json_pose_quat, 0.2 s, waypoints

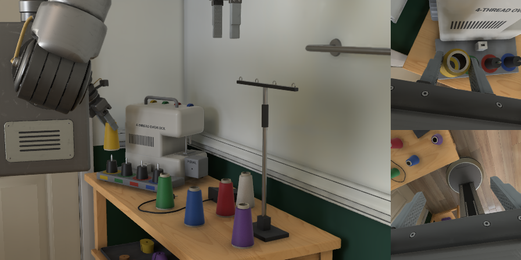R 456 27 539, 0 0 -100, 0 -100 0, 110. L 301 862 204, 55 22 -81, 38 -93 0, 43. Base. Camera 39 -1218 544, 26 95 -17, 96 -27 0
{"right": {"position": [0.456, 0.027, 0.539], "rotation": [0.000, 1.000, 0.000, 0.000], "gripper": 0.110}, "left": {"position": [0.301, 0.862, 0.204], "rotation": [0.058, -0.933, -0.182, -0.305], "gripper": 0.043}, "base": [0.000, 0.000, 0.000]}

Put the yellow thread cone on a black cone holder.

{"right": {"position": [0.456, 0.026, 0.539]}, "left": {"position": [0.300, 0.864, 0.196], "rotation": [0.060, -0.933, -0.187, -0.302], "gripper": 0.038}}
